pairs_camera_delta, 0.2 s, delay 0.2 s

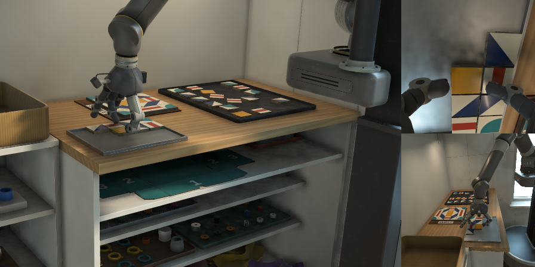R -218 -21 1609, -11 92 37, -60 -36 72, 51, tips 0 -38 159, 30 109 168, 0 35 161, -30 111 168. Base. Camera 498, 4 -95 -30

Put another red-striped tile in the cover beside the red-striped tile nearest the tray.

position x=+28 y=-31 z=+23 rotation rx=-0.7 ry=+3.2 rz=+0.3 grip=-2 thumb thumb_x=+0 thumb_y=+1 thumb_z=+0 index index_x=+0 index_y=+15 index_z=-11 middle middle_x=+0 middle_y=+0 middle_z=+0 ring ring_x=+0 ring_y=+13 ring_z=-10
